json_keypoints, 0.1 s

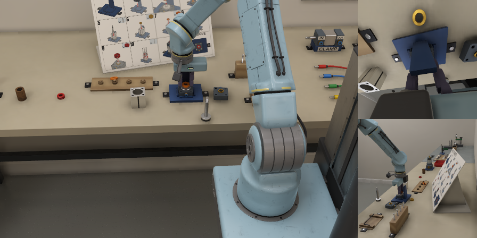R 249 -452 53, -1 0 -100, -100 1 1, 25. Camera 323 706 901, -4 -75 -66, -100 5 1
{"arm": {"points": [249.9, -452.6, 172.5, 271.4, -452.5, 52.4, 226.9, -452.3, 52.6]}}

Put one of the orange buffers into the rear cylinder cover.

{"arm": {"points": [250.5, -452.7, 168.9, 259.7, -452.6, 48.8, 239.7, -452.5, 49.0]}}
